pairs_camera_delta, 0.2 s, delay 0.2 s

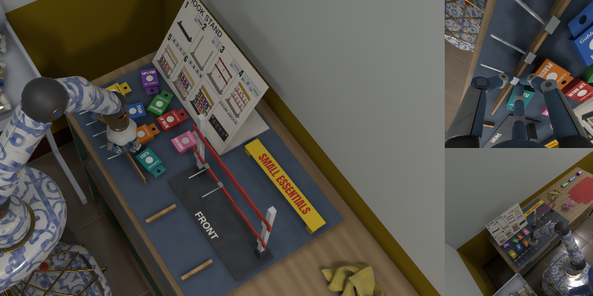R -290 -3 1840, 1 45 90, 84 -49 24, 9, tips 0 -19 147, 7 5 146, -8 5 146. Base. Camera 1674, 5 -48 -87

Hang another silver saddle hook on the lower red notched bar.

position x=+3 y=-9 z=-18 rotation rx=+0.1 ry=+0.6 rz=-0.3 grip=-9 thumb thumb_x=+0 thumb_y=+6 thumb_z=-2 index index_x=-3 index_y=-4 index_z=-2 middle middle_x=+2 middle_y=-3 middle_z=-1 | base forward=+0 left=+0 turn_left=+0.0
